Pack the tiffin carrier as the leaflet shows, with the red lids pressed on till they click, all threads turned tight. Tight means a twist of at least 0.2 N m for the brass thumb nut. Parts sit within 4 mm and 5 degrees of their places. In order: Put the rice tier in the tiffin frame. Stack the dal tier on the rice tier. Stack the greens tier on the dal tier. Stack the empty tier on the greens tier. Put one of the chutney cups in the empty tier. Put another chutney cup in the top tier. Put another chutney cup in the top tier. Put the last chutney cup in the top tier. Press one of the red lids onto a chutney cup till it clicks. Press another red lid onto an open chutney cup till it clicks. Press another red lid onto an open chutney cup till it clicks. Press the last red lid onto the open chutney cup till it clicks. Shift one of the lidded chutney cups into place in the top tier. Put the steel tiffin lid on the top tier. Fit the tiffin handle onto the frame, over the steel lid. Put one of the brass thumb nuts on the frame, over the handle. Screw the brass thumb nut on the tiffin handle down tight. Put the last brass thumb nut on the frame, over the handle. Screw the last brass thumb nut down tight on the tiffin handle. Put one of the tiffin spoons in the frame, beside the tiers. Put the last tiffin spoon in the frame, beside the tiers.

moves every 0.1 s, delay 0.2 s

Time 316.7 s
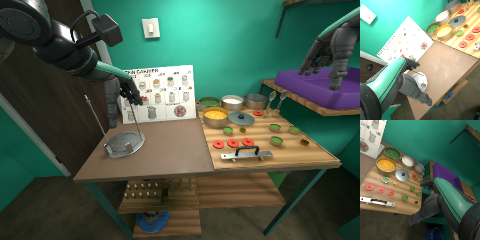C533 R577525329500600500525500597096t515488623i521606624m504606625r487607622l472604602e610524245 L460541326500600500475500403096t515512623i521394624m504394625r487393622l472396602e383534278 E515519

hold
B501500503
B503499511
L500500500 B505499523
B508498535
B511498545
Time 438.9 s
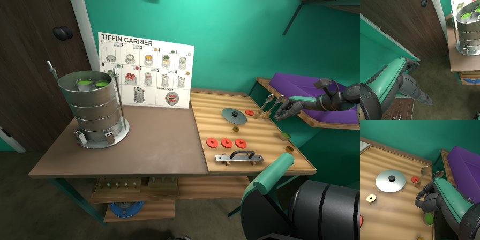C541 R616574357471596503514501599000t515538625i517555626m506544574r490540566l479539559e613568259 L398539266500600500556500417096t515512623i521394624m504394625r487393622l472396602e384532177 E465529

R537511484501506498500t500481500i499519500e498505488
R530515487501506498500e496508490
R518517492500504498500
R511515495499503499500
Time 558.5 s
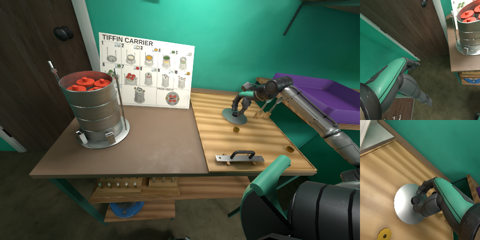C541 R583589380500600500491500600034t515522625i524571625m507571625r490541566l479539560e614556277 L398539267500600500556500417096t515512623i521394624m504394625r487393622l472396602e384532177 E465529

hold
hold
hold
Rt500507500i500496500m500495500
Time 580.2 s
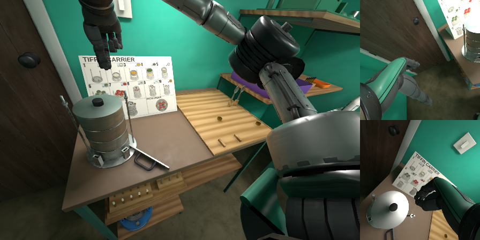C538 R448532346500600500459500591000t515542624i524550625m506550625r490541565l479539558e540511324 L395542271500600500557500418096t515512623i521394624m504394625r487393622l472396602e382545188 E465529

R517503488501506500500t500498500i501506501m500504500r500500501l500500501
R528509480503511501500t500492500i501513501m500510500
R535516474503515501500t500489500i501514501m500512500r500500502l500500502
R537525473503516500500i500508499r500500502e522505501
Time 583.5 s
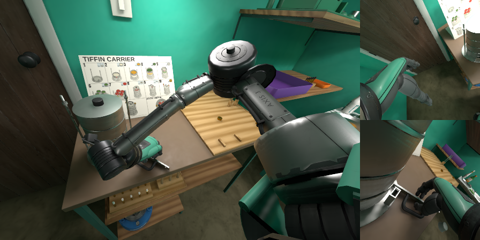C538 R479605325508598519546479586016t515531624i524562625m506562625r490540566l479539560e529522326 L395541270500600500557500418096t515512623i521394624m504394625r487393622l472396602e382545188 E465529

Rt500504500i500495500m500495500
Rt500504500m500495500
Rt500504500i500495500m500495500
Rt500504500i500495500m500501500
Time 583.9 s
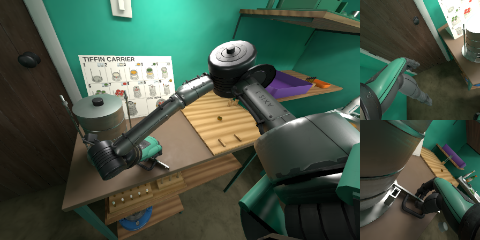C538 R479605325508598519546479586006t515536624i524557625m507557625r490540566l479539560e529522326 L395541270500600500557500418096t515512623i521394624m504394625r487393622l472396602e382545188 E465529

Rt500499500i499495500
Rt500506498i499498499m499496498r500500499l500500499
Rt501513495i498495497m499492497r500500497l500500497
Rt502519493i498493496m499490496
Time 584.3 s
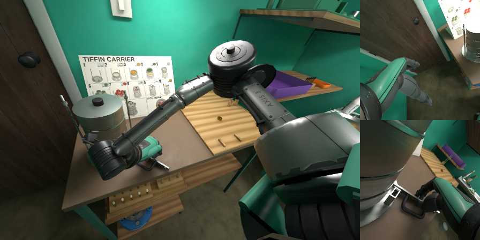C538 R479605325508598519546479586003t515537625i524554626m507556625r490540566l479539560e529522326 L395541270500600500557500418096t515512623i521394624m504394625r487393622l472396602e382545188 E465529

Rm500493497r500500497
R500499500m500493497r500500497l501501497
R501497499
R503495499t502516494r500500497
R504493498m499492496r500501497l500500498
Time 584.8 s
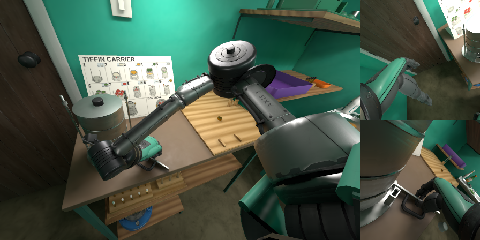C538 R479605325508598519546479586000t515539624i524554625m506554625r490540562l479539556e529522326 L395541270500600500557500418096t515512623i521394624m504394625r487393622l472396602e382545188 E465529

R504490497
R504488498r500501497l500500498
R504487498e506491499
R504488498e504491498
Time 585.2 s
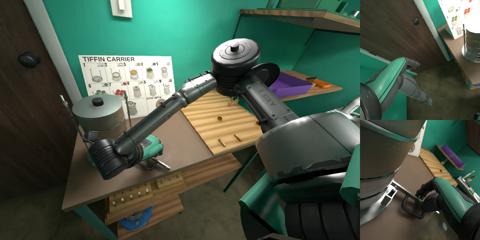C538 R480602324508598520546479586000t515539624i524554625m506554625r490541559l479540553e530520326 L395541270500600500557500418096t515512623i521394624m504394625r487393622l472396602e382545188 E465529

R503490498r500501499l500501499
R502493499
R501496500
R500498500r500501499l500501499
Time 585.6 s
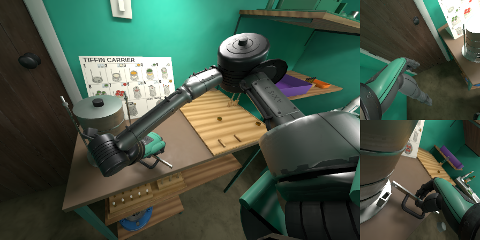C538 R482598323508598519546479586000t515539624i524554625m506554625r490541557l479540552e532518326 L395542271500600500557500418096t515512623i521394624m504394625r487393622l472396602e382545188 E465529

hold
hold
R501488500498498500500
R502476501494495500500
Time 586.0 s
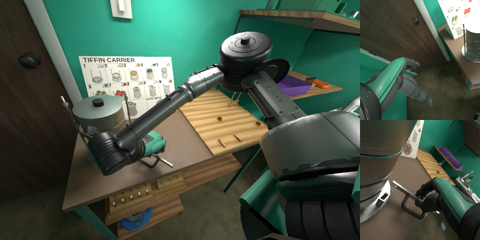C538 R482597323508598519546479586000t515539624i524554625m506554625r490543556l478542551e533517325 L395542271500600500557500418096t515512623i521394624m504394625r487393622l472396602e382545188 E465529

R505465503491493500500
R509459505489492500500e541482495
R515457507488491500500
R521460509487490500500
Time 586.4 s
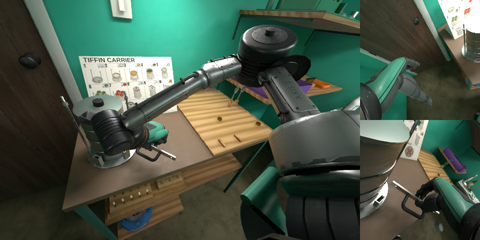C538 R483586324507599510540488591000t515539624i524554625m506554625r490543556l478542551e541513325 L395542271500600500557500418096t515512623i521394624m504394625r487393622l472396602e382545188 E465529

R528466512488490499500
R535473515488490499500
R540482516487490500500
R542490517488490500500
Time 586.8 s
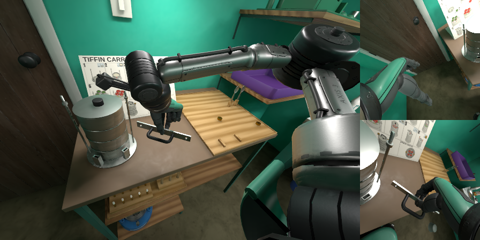C538 R496569328507599491524507597000t515539624i524554625m506554625r490543556l478542551e571512320 L395542271500600500557500418096t515512623i521394624m504394625r487393622l472396602e382545188 E465529

R543497517488490499500
R543502518488490499500
R543507517488490499500
R543510517488490499500
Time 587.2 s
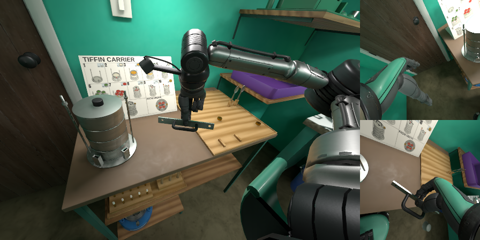C538 R512566334510596476512523597000t515539624i524554625m506554625r490543556l478542551e587521314 L395542271500600500557500418096t515512623i521394624m504394625r487393622l472396602e382545188 E465529

R542513517488490499500
R541515517488490499500
R540517516488490499500
R540518516488490500500
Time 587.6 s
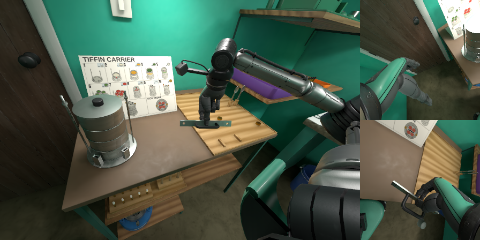C538 R531571341515590460498541591000t515539624i524554625m506554625r490543556l478542551e600534305 L395542271500600500557500418096t515512623i521394624m504394625r487393622l472396602e382545188 E465529

R539520516488490500500
R538522515488490499500
R538524515488490499500e502506496
R537525515488490500500e500504499
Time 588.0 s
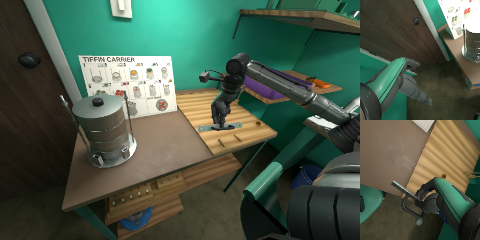C538 R548579348522581446486557581000t515539624i524554625m506554625r490543556l478542551e605539299 L395541271500600500557500418096t515512623i521394624m504394625r487393622l472396602e382545188 E465529

R535526514489490500500
R532527513489490499500
R523527508492492499500
R513524505495495500500
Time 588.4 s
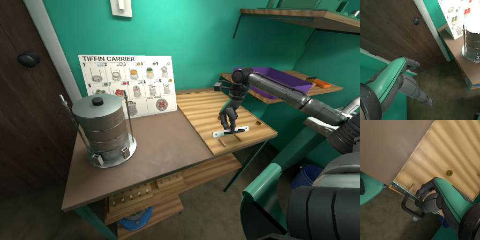C538 R565590353531571436475571566000t515539624i524554625m506554625r490543556l478542551e605540299 L395541270500600500557500418096t515512623i521394624m504394625r487393622l472396602e382545188 E465529

R505515502
R501506500
R499501499
hold
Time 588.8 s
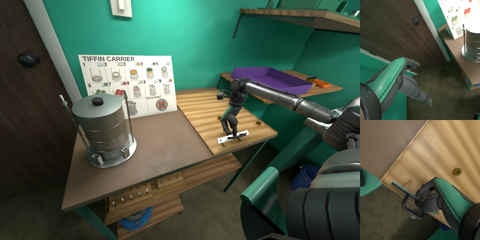C538 R570599355535566433471575559000t515539624i524554625m506554625r490543556l478542551e603539302 L395541270500600500557500418096t515512623i521394624m504394625r487393622l472396602e382545188 E465529

R500500500
hold
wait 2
R499501500
R498504501
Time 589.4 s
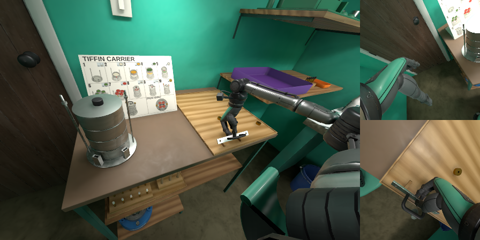C538 R570599355535566434471575559000t515539624i524554625m506554625r490543556l478542551e603539302 L395541270500600500557500418096t515512623i521394624m504394625r487393622l472396602e382545188 E465529

R498505501
R498505501
R499504500t501516494i498493498m499491496
R500504500
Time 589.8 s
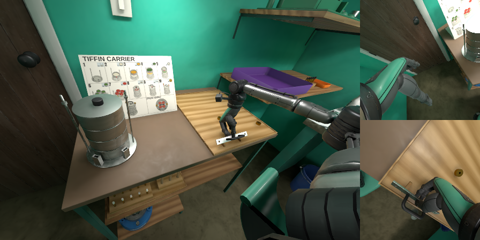C538 R569601356535566434471575559000t515539624i524554625m506554625r490543556l478542551e602539303 L395541270500600500557500418096t515512623i521394624m504394625r487393622l472396602e382545188 E465529

R500503500
R500502500
hold
hold
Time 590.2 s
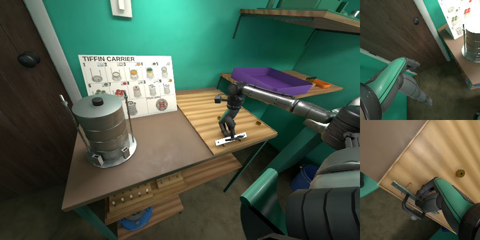C538 R569603356535566434471575559000t515539624i523554626m506553625r490543556l478542551e602539303 L395541270500600500557500418096t515512623i521394624m504394625r487393622l472396602e382545188 E465529

hold
R500501500
R500502500
hold
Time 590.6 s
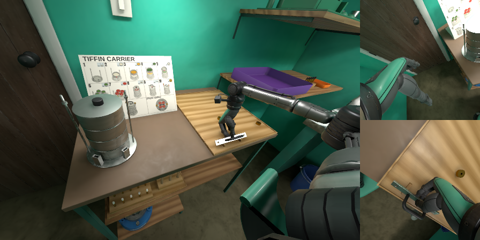C538 R569603356535566434471575559000t515539624i523554626m506553625r490543556l478542551e602539303 L395541270500600500557500418096t515512623i521394624m504394625r487393622l472396602e382545188 E465529

hold
hold
Rt500508498i500497499m500495498
R500499499t499500500i500499500m500499500
R500498500t500499500i500501500m500501500
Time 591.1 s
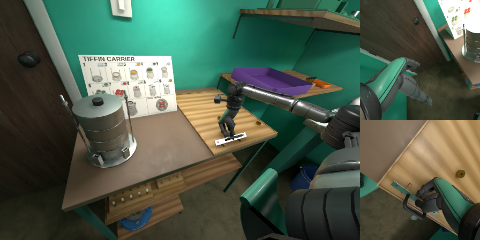C538 R569603356535566434471575559000t514539624i523554626m506554625r490543556l478542551e602539303 L395541270500600500557500418096t515512623i521394624m504394625r487393622l472396602e382545188 E465529

Rt500499500i499502500m500502500
R500498501t500499500i500503500m500503500
Rt500498500i500503500m500503500
Rt500496500i500504500m500503500
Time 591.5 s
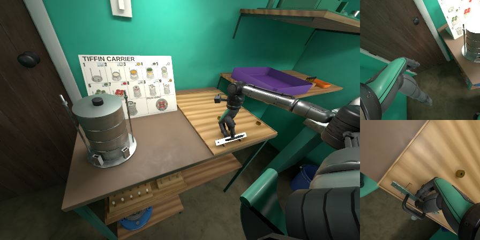C538 R569602356535566434471575559005t514537625i523556626m506556626r490543556l478542551e602539303 L395541270500600500557500418096t515512623i521394624m504394625r487393622l472396602e382545188 E465529

Rt500497500m500504500r500500503l500499503
hold
Rr500499502
Rr500499501
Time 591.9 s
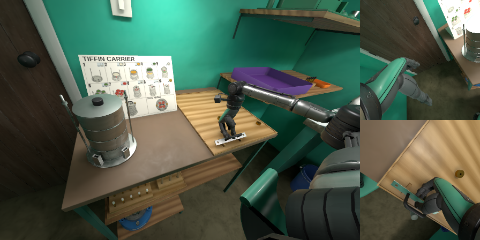C538 R569602356535566434471575559011t514533625i523560626m506560626r490543557l478541552e602539303 L395541270500600500557500418096t515512623i521394624m504394625r487393622l472396602e382545188 E465529

R499500501r500499501
R499499502
R499499503m500501500
R498499505
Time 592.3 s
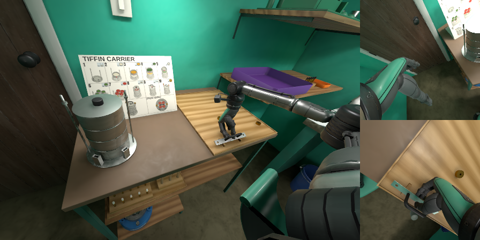C538 R568602357535566434471575559012t514533625i523560626m506560626r490542559l478541554e602539303 L395541270500600500557500418096t515512623i521394624m504394625r487393622l472396602e382545188 E465529

R497499506
R497499506
R497499507m500499500
R496499508
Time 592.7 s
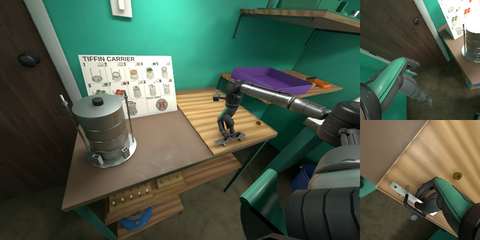C538 R568602359535566434471575559012t514533625i523561626m506561626r490542560l478541554e600538305 L395541270500600500557500418096t515512623i521394624m504394625r487393622l472396602e382545188 E465529

R496499509r500499501l501500501
R496497510t501500500r500500502l500500502
R496494510r500500502
R496490509r500500502
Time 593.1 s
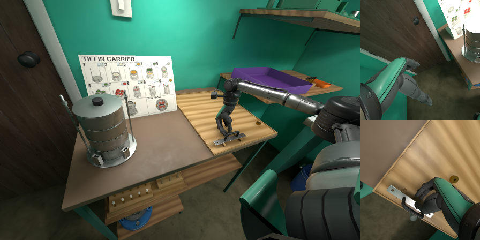C538 R566601362535566433471575559012t514533625i523560626m506560626r490541560l478541554e597536308 L395541270500600500557500418096t515512623i521394624m504394625r487393622l472396602e382545188 E465529

R497485506i501500500r500500502l500500502
R499479503501500500500
R500478500504500502500r500499504l501499503
R501481498509500505500l501498503
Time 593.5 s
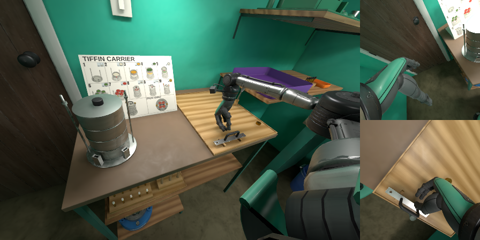C538 R565596366535566434471575559012t515533625i524560626m506560626r490541563l478541556e594535311 L395541270500600500557500418096t515512623i521394624m504394625r487393622l472396602e382545188 E465529

R502484496513501507500
R502486495515501507500
R503487494516501508500
R503488493515501508500
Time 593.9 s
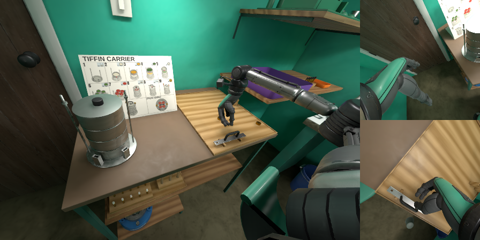C538 R565589365529578444467563570012t515533625i524560626m506560626r490540566l479539560e601537305 L395541270500600500557500418096t515512623i521394624m504394625r487393622l472396602e382545188 E465529

R504489491515501508500
R504490490515501508500
R505492488515501508500e513524465
R506495487515501508500e510527463
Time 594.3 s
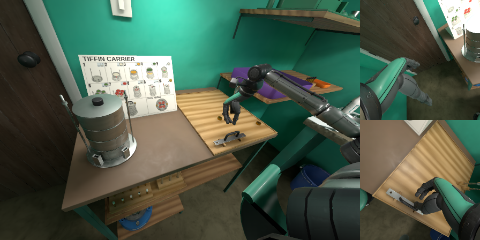C538 R566585363519591464461540583012t515533625i524560626m506560626r490540566l479539560e610544292 L395541270500600500557500418096t515512623i521394624m504394625r487393622l472396602e382545188 E465529

R506498487515501508500e507527461
R506500487514501507500
R504501489512500507500
R504502491510500505500
